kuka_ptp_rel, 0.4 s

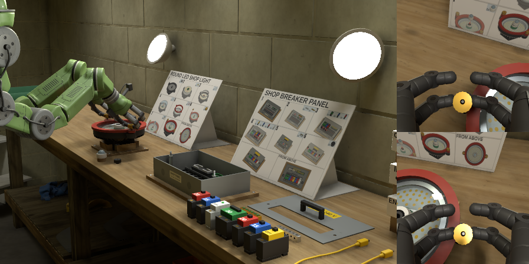R joints -28 -8 61 64 16 -88 128, 621 41 118, 66 17 -73, 24 -97 0, 17, tips 18 -17 130, 18 16 131, -18 17 130, -18 -17 130. L joints 4 -12 55 79 141 99 -108, 622 274 119, 62 20 -76, 31 -95 0, 16, tips 18 16 131, 18 -16 130, -18 -18 131, -18 18 131. Torso joints 695. Base. Camera -240 -1791 544, 51 83 -22, 85 -53 0

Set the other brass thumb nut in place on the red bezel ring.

R: PTP_REL {A1 0.06, A2 -0.16, A3 -0.31, A4 0.02, A5 -0.20, A6 0.58, A7 -0.20}
R: GRIP(33.4)
R: SET_thumb({thumb_x 0.0, thumb_y -9.0, thumb_z 1.0})
R: SET_index({index_x 0.0, index_y 9.4, index_z 0.1})
R: SET_middle({middle_x 0.0, middle_y 10.8, middle_z 3.5})
R: SET_ring({ring_x 0.0, ring_y -11.1, ring_z 4.6})
L: PTP_REL {A1 0.02, A2 -0.17, A3 -0.34, A4 0.06, A5 0.26, A6 -0.59, A7 0.31}
L: GRIP(33.2)
L: SET_thumb({thumb_x 0.0, thumb_y 10.1, thumb_z 0.0})
L: SET_index({index_x 0.0, index_y -9.7, index_z 0.1})
L: SET_middle({middle_x 0.0, middle_y -10.2, middle_z 1.1})
L: SET_ring({ring_x 0.0, ring_y 10.6, ring_z 1.4})
